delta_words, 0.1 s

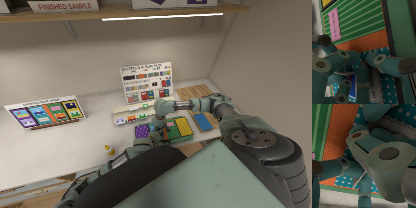R 10 663 352, -10 99 -1, -99 -10 -8, 0, tips 0 -9 131, 5 5 130, -6 5 131. L 35 654 298, 42 71 56, 48 35 -80, 12, tips 0 13 145, 13 -8 147, -11 -8 146. Base. Head -29 49. Camera 685, 0 75 66, 100 0 0

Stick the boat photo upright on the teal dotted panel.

R right 0 tipaway 0 open 2t500514489i485489486m515489486 L left 1 down 8 tipaway 0 open 5t500504502i500500500m496502501 B500500500
